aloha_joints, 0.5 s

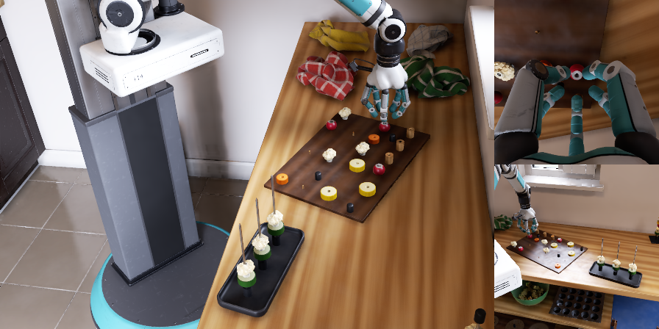R joints -51 61 70 0 49 -4, 479 511 892, 0 -1 -100, 58 82 0, 39, tips 0 -27 146, 26 -9 146, 16 22 147, -16 22 146, -26 -8 146. Torso joints 780. Base. Camera 1431 -606 1797, -67 45 -59, 61 79 -8
[-0.886, 1.069, 1.222, -0.008, 0.851, -0.064, 0.24, 0.000, -0.027, 0.146, 0.026, -0.009, 0.146, 0.016, 0.022, 0.147, -0.016, 0.022, 0.146, -0.026, -0.008, 0.146, 0.780, 0.000, 0.000, 0.000]

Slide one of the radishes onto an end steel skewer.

[-0.880, 1.145, 1.189, 0.008, 0.802, -0.089, 0.21, 0.000, -0.023, 0.146, 0.023, -0.008, 0.146, 0.013, 0.018, 0.147, -0.014, 0.018, 0.146, -0.022, -0.007, 0.146, 0.781, 0.000, 0.000, 0.000]
